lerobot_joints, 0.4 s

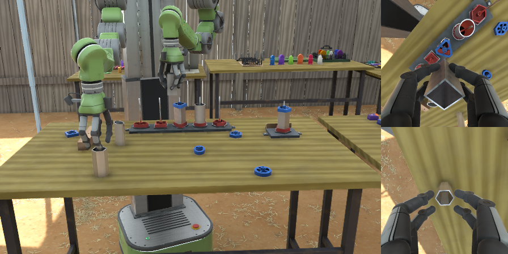R joints 18 27 35 40 135 127 -30, 604 -366 108, 0 0 -100, -84 54 0, 38, tips 18 -27 146, 18 27 147, -18 27 146, -18 -27 147. L joints -45 -45 94 70 75 -165 -33, 305 -30 191, 0 0 -100, 90 44 0, 14, tips 19 15 146, 18 -16 146, -18 -15 146, -18 15 146. Torso joints 785. Base. Camera 1653 -477 478, -89 34 -31, 37 93 -2
{"right_j1.pos": 17.9, "right_j2.pos": 26.9, "right_j3.pos": 35.0, "right_j4.pos": 39.9, "right_j5.pos": 135.1, "right_j6.pos": 127.0, "right_j7.pos": -30.0, "right_grip.pos": 30, "right_thumb_x.pos": 18.0, "right_thumb_y.pos": -27.3, "right_thumb_z.pos": 146.4, "right_index_x.pos": 18.4, "right_index_y.pos": 27.1, "right_index_z.pos": 146.6, "right_middle_x.pos": -18.4, "right_middle_y.pos": 27.0, "right_middle_z.pos": 146.4, "right_ring_x.pos": -18.4, "right_ring_y.pos": -27.4, "right_ring_z.pos": 146.7, "left_j1.pos": -45.3, "left_j2.pos": -45.0, "left_j3.pos": 94.0, "left_j4.pos": 69.5, "left_j5.pos": 75.2, "left_j6.pos": -164.7, "left_j7.pos": -33.3, "left_grip.pos": 11, "left_thumb_x.pos": 18.7, "left_thumb_y.pos": 14.6, "left_thumb_z.pos": 145.6, "left_index_x.pos": 18.4, "left_index_y.pos": -15.5, "left_index_z.pos": 145.6, "left_middle_x.pos": -18.4, "left_middle_y.pos": -15.2, "left_middle_z.pos": 145.6, "left_ring_x.pos": -18.4, "left_ring_y.pos": 14.8, "left_ring_z.pos": 145.6, "t1.pos": 784.6, "forward.pos": 0.0, "left.pos": 0.0, "turn_left.pos": 0.0}

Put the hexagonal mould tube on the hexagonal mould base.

{"right_j1.pos": 17.9, "right_j2.pos": 27.0, "right_j3.pos": 35.0, "right_j4.pos": 39.8, "right_j5.pos": 135.1, "right_j6.pos": 126.9, "right_j7.pos": -30.0, "right_grip.pos": 31, "right_thumb_x.pos": 18.0, "right_thumb_y.pos": -27.6, "right_thumb_z.pos": 146.5, "right_index_x.pos": 18.4, "right_index_y.pos": 26.8, "right_index_z.pos": 146.1, "right_middle_x.pos": -18.4, "right_middle_y.pos": 27.1, "right_middle_z.pos": 146.2, "right_ring_x.pos": -18.4, "right_ring_y.pos": -27.4, "right_ring_z.pos": 146.4, "left_j1.pos": -54.2, "left_j2.pos": -44.1, "left_j3.pos": 91.9, "left_j4.pos": 69.6, "left_j5.pos": 71.1, "left_j6.pos": -160.5, "left_j7.pos": -28.9, "left_grip.pos": 0, "left_thumb_x.pos": 17.2, "left_thumb_y.pos": -4.6, "left_thumb_z.pos": 136.5, "left_index_x.pos": 20.4, "left_index_y.pos": 14.4, "left_index_z.pos": 129.6, "left_middle_x.pos": -16.4, "left_middle_y.pos": 13.9, "left_middle_z.pos": 130.6, "left_ring_x.pos": -16.4, "left_ring_y.pos": -14.2, "left_ring_z.pos": 129.6, "t1.pos": 784.6, "forward.pos": 0.1, "left.pos": -0.1, "turn_left.pos": 0.0}
